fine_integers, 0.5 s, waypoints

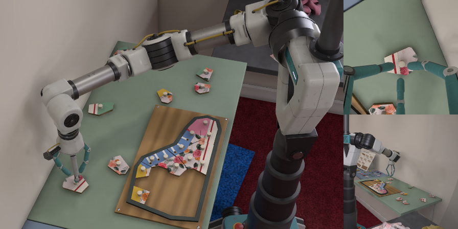R 665 -22 60, 3 -2 -100, 21 -98 2, 29, tips 0 -21 199, 18 11 200, -18 10 200. Base. Camera 462 1004 1420, -7 -68 -73, -100 9 1
66466,-2211,5961,31019,3371,509,2892,0,-2068,19935,1839,1063,19951,-1803,1009,19963,0,0,0

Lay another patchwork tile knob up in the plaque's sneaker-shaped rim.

66923,-2348,3505,30996,3366,713,2918,0,-2074,19932,1841,1074,19946,-1851,996,19957,4,2,2
